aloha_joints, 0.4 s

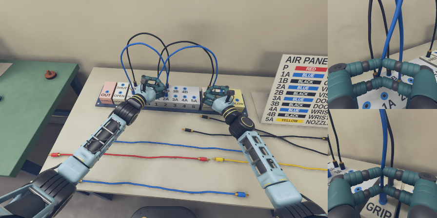R joints 4 20 -13 83 128 -12 -18, 621 -208 110, 94 35 -6, 35 -94 -1, 0, tips 19 -7 109, 19 8 109, -19 9 109, -19 -9 109. L joints 20 13 -36 80 8 -6 99, 637 25 138, 86 -50 -12, -51 -86 -9, 0, tips 19 6 109, 19 -7 108, -19 -4 106, -19 5 107. Torso joints 754. Base. Head 0 54. Camera 124 0 644, 58 0 -81, 0 -100 0
[0.342, 0.234, -0.627, 1.396, 0.132, -0.101, 1.729, 0.00, 0.019, 0.006, 0.109, 0.019, -0.007, 0.108, -0.019, -0.004, 0.106, -0.019, 0.005, 0.107, 0.077, 0.344, -0.219, 1.441, 2.238, -0.205, -0.319, 0.00, 0.019, -0.007, 0.109, 0.019, 0.008, 0.109, -0.019, 0.009, 0.109, -0.019, -0.009, 0.109, 0.754, 0.000, 0.000, 0.000, 0.001, 0.949]

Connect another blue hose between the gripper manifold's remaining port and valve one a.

[0.353, 0.232, -0.631, 1.382, 0.136, -0.100, 1.731, 0.00, 0.019, -0.010, 0.093, 0.019, 0.015, 0.085, -0.019, 0.014, 0.087, -0.019, -0.014, 0.086, 0.090, 0.279, -0.172, 1.356, 2.240, -0.271, -0.392, 0.01, 0.019, -0.004, 0.107, 0.019, 0.003, 0.106, -0.019, 0.004, 0.106, -0.019, -0.005, 0.106, 0.753, 0.000, 0.000, 0.000, 0.000, 0.949]
